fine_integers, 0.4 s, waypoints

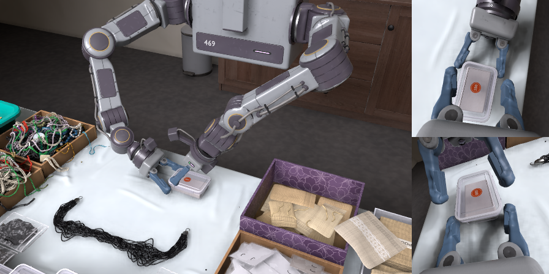R 384 -44 16, 0 90 -44, 100 0 0, 72. L 384 -15 57, 0 -59 -81, -100 0 0, 72. Base. Camera 1078 405 714, -74 -38 -56, -45 89 -1
38387,-4433,1634,-15406,-15370,-9608,7200,38429,-1486,5743,18627,-18602,6046,7200,0,0,0

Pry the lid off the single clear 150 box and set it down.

38375,-4468,1642,-15408,-15370,-9609,5200,38460,-1543,5731,18628,-18602,6058,7200,-8,0,0
